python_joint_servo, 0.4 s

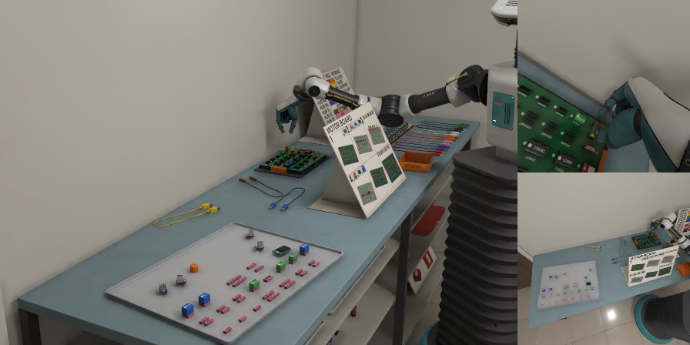R joints 39 56 69 29 -82 33, 478 -690 120, -2 6 -100, 60 -80 -5, 8, tips 15 30 124, 16 63 126, 7 44 72, -10 41 63, -22 40 56. Torso joints 280. Base. Camera 1550 1389 722, -40 -86 -31, -91 42 0
arm.servo_j([0.688, 0.981, 1.213, 0.512, -1.439, 0.579])
arm.gripper.move(0.008)
arm.move_thumb(0.015, 0.030, 0.124)
arm.move_index(0.016, 0.063, 0.126)
arm.move_middle(0.007, 0.044, 0.072)
arm.move_ring(-0.010, 0.041, 0.063)
arm.move_little(-0.022, 0.040, 0.056)
torso.move(0.280)
base.move(0.000, 0.000, 0.000)

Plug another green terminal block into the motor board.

arm.servo_j([0.974, 1.055, 1.153, 0.651, -1.717, 0.442])
arm.gripper.move(0.009)
arm.move_middle(0.007, 0.044, 0.074)
arm.move_ring(-0.010, 0.041, 0.065)
arm.move_little(-0.021, 0.040, 0.058)
